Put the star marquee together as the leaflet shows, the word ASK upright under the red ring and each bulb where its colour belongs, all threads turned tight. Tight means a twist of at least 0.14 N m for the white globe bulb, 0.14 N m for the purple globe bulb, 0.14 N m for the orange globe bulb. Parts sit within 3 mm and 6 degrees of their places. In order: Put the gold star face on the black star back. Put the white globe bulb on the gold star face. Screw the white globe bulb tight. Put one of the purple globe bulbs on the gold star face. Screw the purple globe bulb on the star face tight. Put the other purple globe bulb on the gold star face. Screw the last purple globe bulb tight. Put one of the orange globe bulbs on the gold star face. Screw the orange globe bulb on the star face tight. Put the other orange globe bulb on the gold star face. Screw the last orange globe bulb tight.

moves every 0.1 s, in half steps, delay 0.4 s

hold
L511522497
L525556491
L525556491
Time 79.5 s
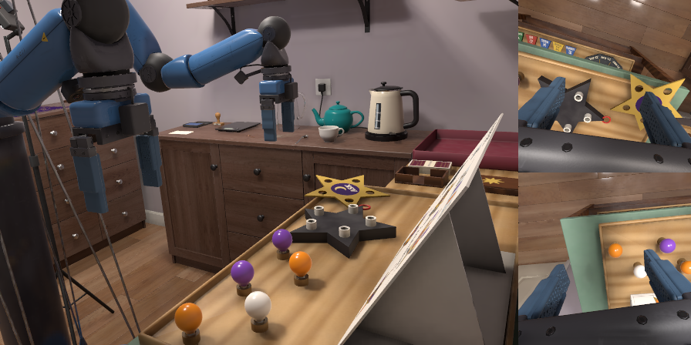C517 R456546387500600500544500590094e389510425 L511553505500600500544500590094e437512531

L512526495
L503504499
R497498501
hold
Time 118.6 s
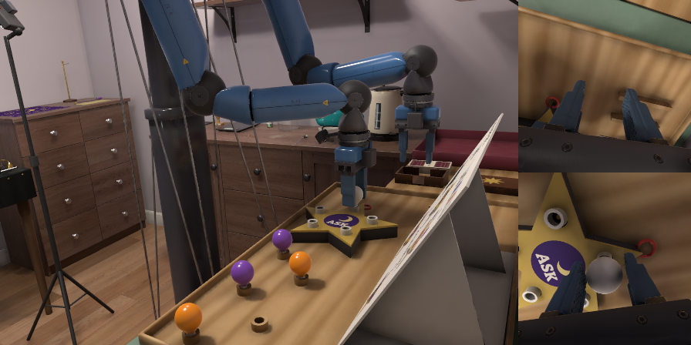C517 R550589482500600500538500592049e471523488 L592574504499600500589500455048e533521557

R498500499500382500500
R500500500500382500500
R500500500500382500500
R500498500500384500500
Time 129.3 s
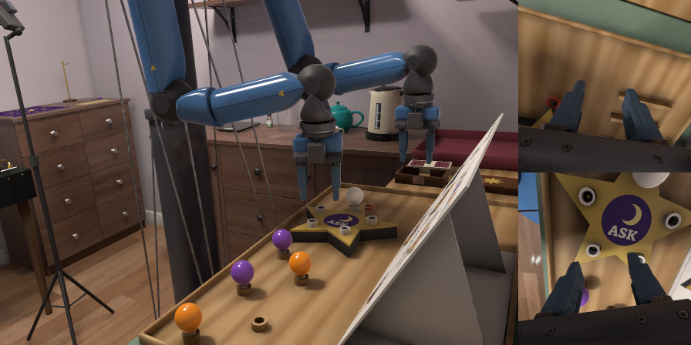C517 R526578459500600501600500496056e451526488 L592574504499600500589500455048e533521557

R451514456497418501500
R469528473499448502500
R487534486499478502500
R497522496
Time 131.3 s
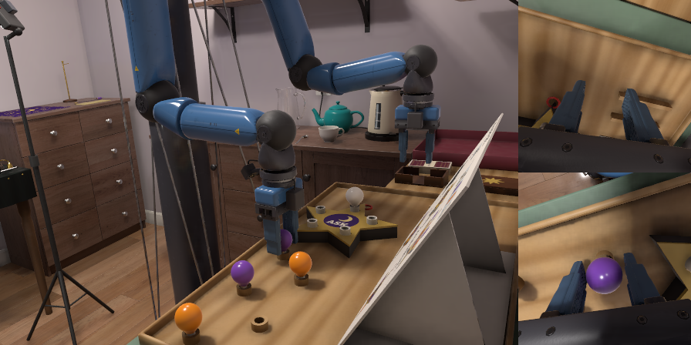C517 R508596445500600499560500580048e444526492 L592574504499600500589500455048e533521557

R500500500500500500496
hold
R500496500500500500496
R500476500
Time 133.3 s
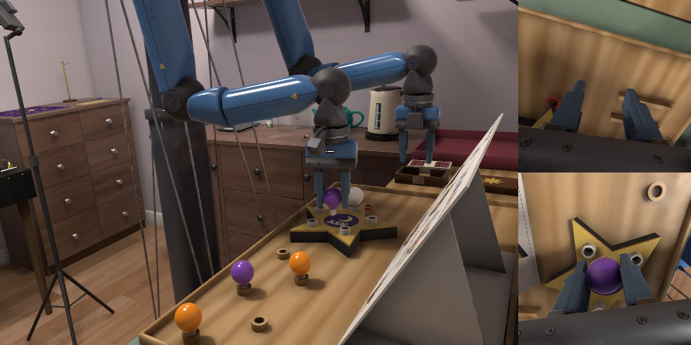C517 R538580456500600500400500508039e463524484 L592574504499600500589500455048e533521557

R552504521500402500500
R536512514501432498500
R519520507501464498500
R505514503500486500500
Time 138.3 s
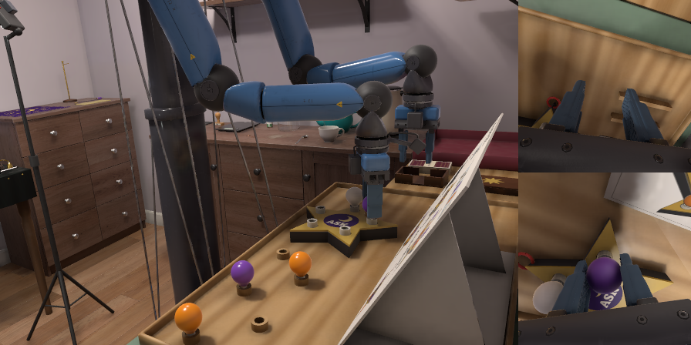C517 R556588463500600500496500400045e479520482 L592574504499600500589500455048e533521557

R500498500500406500500
R500498500500386500500
R499500502500382500500
R500500500500382500500
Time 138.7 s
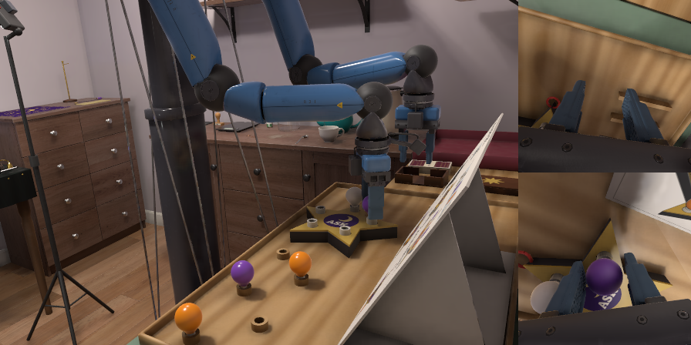C517 R556589463500600500513500401049e479520482 L592574504499600500589500455048e533521557

R500500500500384500500
R500498500500384500500
R499498502500382500500
R500498500500382500500
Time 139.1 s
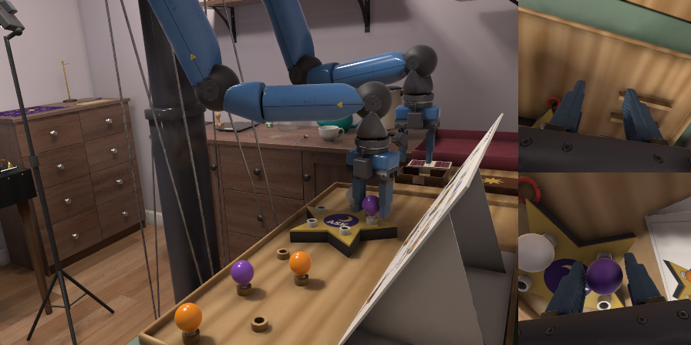C517 R556588463500600500585500447049e479520482 L592574504499600500589500455048e533521557

R500500500500384500500
R500500500500382500500
R498500499500382500500
R498498499500384500500
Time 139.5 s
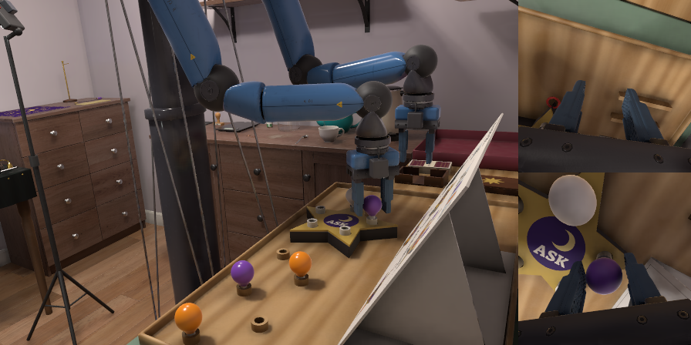C517 R556588463500600500594500533049e479520482 L592574504499600500589500455048e533521557

R499498502500384500500
R499500502500382500500
R500500500500382500500
R500498500500384500500
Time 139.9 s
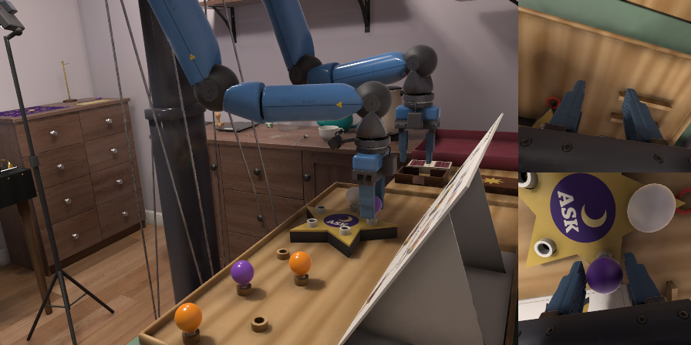C517 R556588463501600500533500594049e479520482 L592574504499600500589500455048e533521557

R500498500500382500500
R500500500498382499500
R500500500498384499500
R500498500500384500500
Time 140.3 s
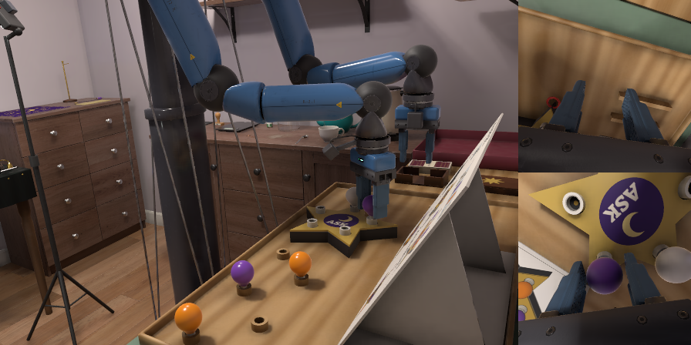C517 R556588463500600501447500585049e479520482 L592574504499600500589500455048e533521557

R500498500500382500500
R500500500500382500500
R500500500500382500500
R500498500500384500500
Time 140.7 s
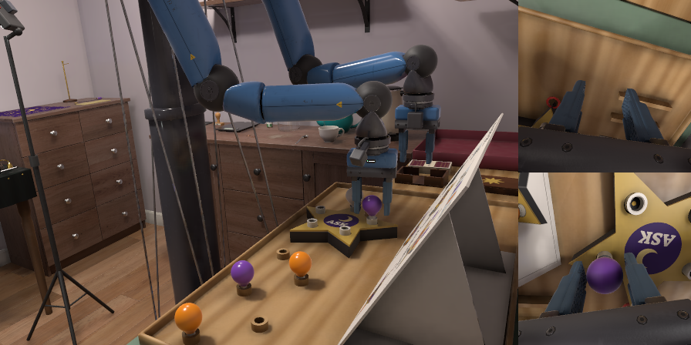C517 R556588463500600500401500511049e479520482 L592574504499600500589500455048e533521557

R500498500500392500496
R500498500501432498500
hold
R500500500500498500500
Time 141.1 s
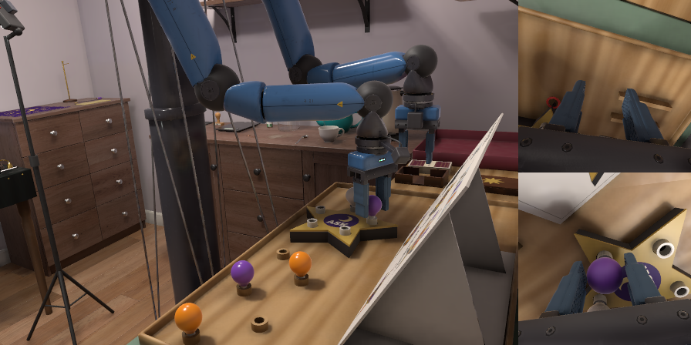C517 R556588463500600500429500429049e479520482 L592574504499600500589500455048e533521557

hold
hold
R499500502500500500496
hold
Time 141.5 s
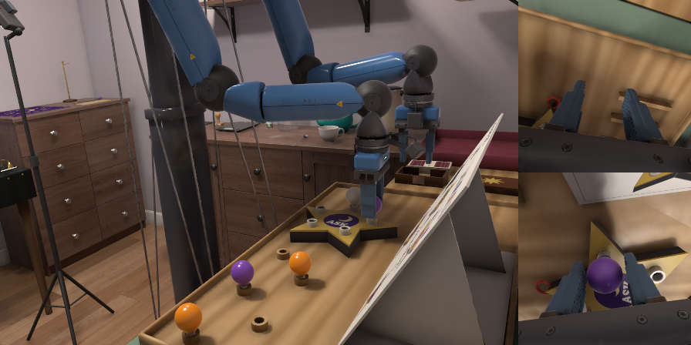C517 R556588463500600501453501412049e479520482 L592574504499600500589500455048e533521557

R498500499500500500496
hold
R500500500500500500496
hold
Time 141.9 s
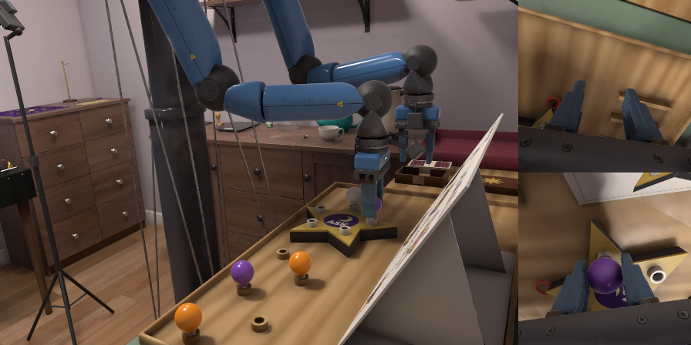C517 R556588463500600500453500412041e479520482 L592574504499600500589500455048e533521557

R500500500500508500496
R500500500500550500500
R500500500500594500500
R500500500500612500500
R500500500500616500500
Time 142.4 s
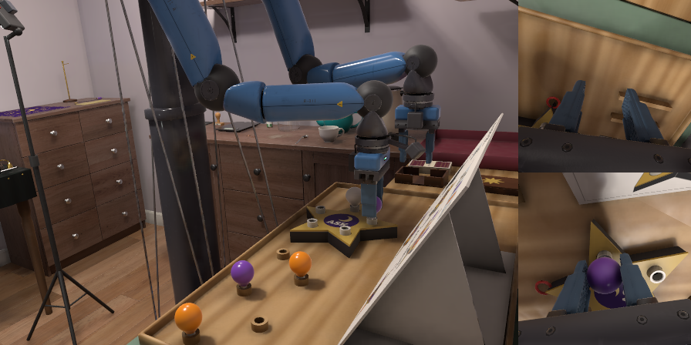C517 R556588463500600501451500413039e479520482 L592574504499600500589500455048e533521557

R500500500500618500500
R500500500500618500500
R500500500500616500500
R500500500500616500500
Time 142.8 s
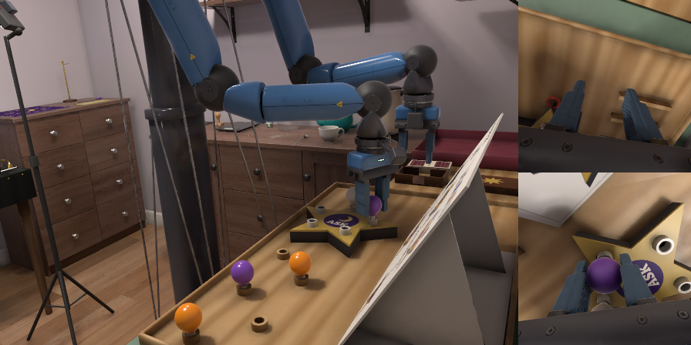C517 R556588463500600500404500474039e479520482 L592574504499600500589500455048e533521557

R500500500500618500500
R500500500500618500500
R500500500502618501500
R500500500502618501500
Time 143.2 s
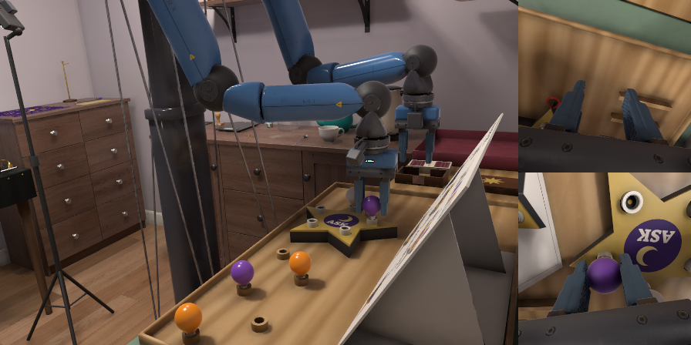C517 R556588463501600500419500559039e479520482 L592574504499600500589500455048e533521557

R500500500500616500500
R500500500500616500500
R500500500500618500500
R500500500500618500500
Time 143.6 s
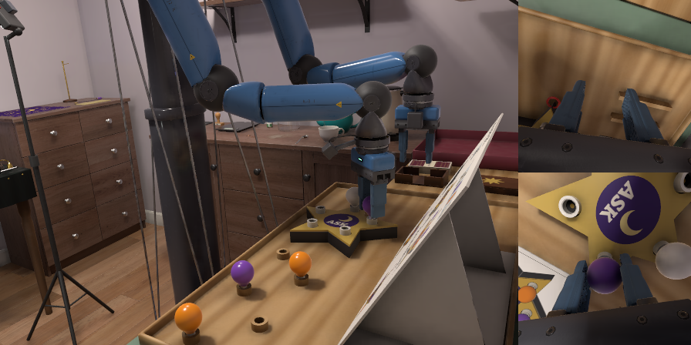C517 R556588463500600500496500600039e479520482 L592574504499600500589500455048e533521557

R501502498500616500500
R501502498500616500500
R501502498500618500500
R501502498500618500500
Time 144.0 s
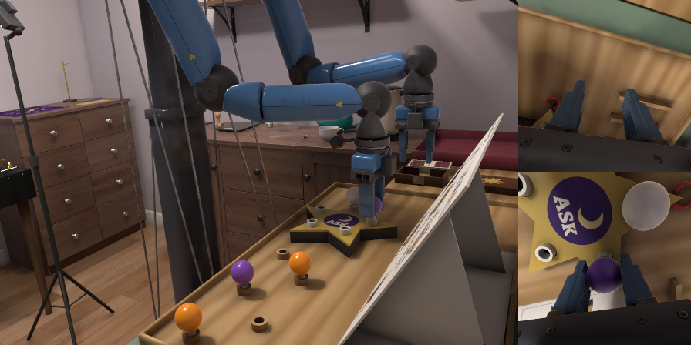C517 R556588463500600500575500566039e479520482 L592574504499600500589500455048e533521557

R501502498500618500500
R500502500500618500500
R500502500500618500500
R498502499500618500500
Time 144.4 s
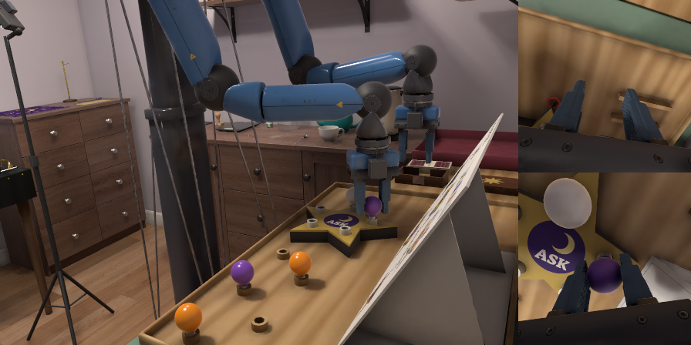C517 R556588463500600500598500483039e479520482 L592574504499600500589500455048e533521557

R498502499500616500500
R498502499500610500500
R498502499500568500500
R500502500500524500500
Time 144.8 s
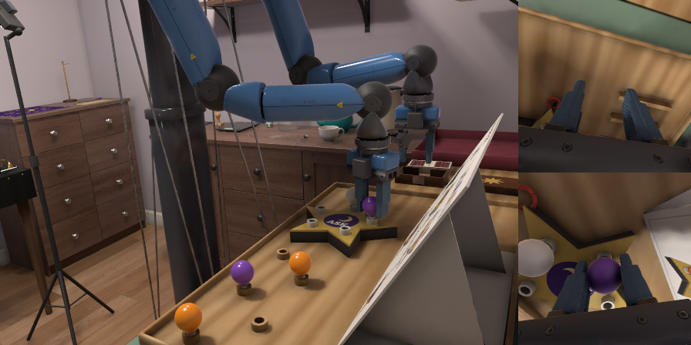C517 R556589463500600500548500412039e479520482 L592574504499600500589500455048e533521557

hold
hold
R498502499500498500510
hold
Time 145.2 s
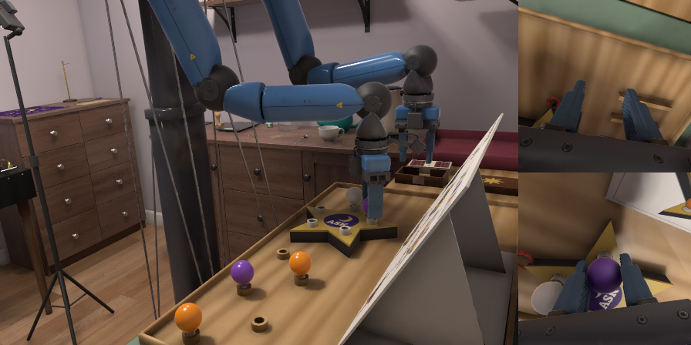C517 R556589463500600500497500400039e479520482 L592574504499600500589500455048e533521557

hold
R500500500
R500498500500492500500
R500498500500450500500
R502498501500406500500
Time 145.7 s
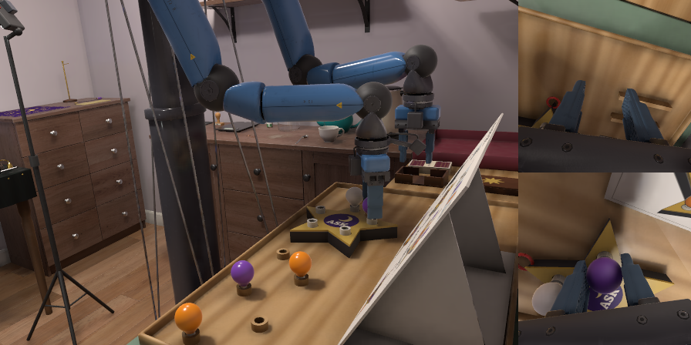C517 R556589463500600500497500400049e479520482 L592574504499600500589500455048e533521557

R501500503500386500500
R499500502500384500500
R498498499500382500500
R500498500500382500500
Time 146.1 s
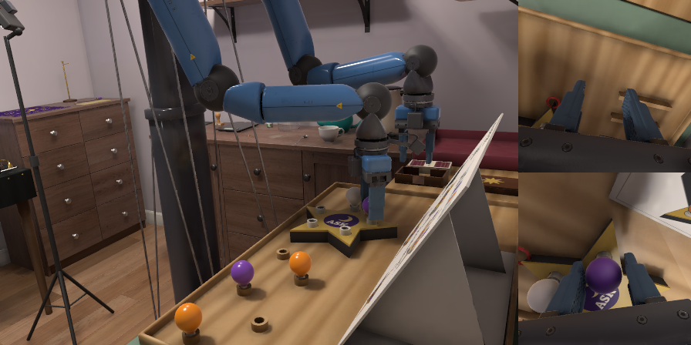C517 R556589463500600500523500403049e479520482 L592574504499600500589500455048e533521557

R500500500500384500500
R500500500500384500500
R500498500500382500500
R500498500500382500500
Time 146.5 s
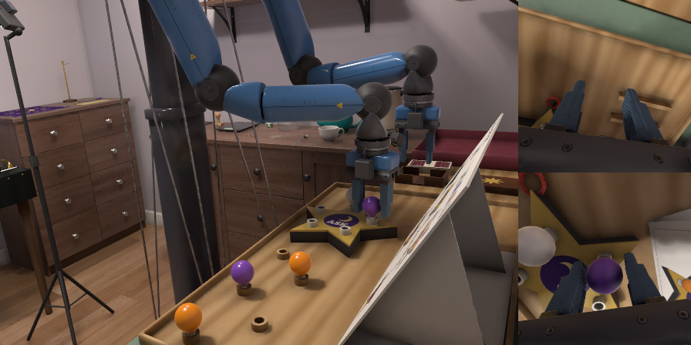C517 R556589463500600500590500457049e479520482 L592574504499600500589500455048e533521557

R500500500500384500500
R500500500500384500500
R500500500500382500500
R500498500500382500500
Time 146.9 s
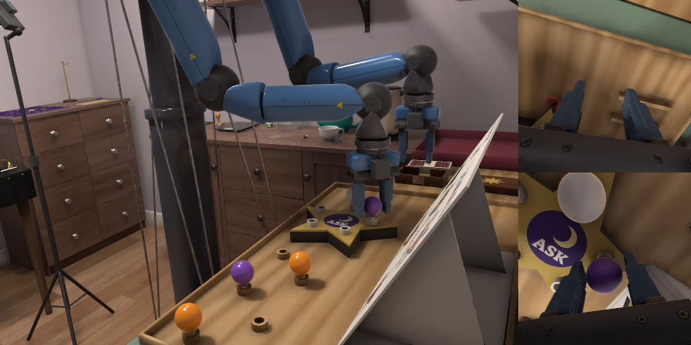C517 R556589463500600500590500544049e479520482 L592574504499600500589500455048e533521557

R500498500500382500500
R500500500500384500500
R497500501500384500500
R497498501500382500500
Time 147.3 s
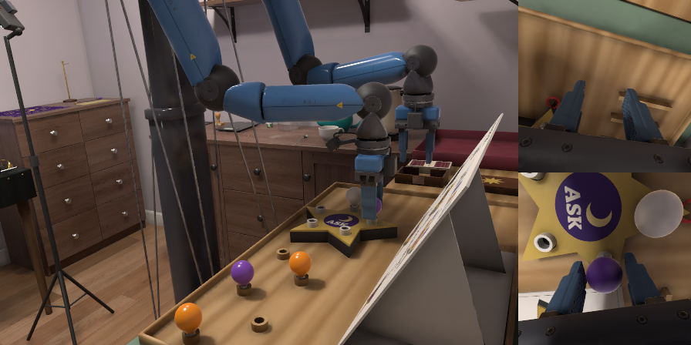C517 R556589463500600500522500598049e479520482 L592574504499600500589500455048e533521557

R500500500500382500500
R500500500500384500500
R500498500500384500500
R500498500500382500500
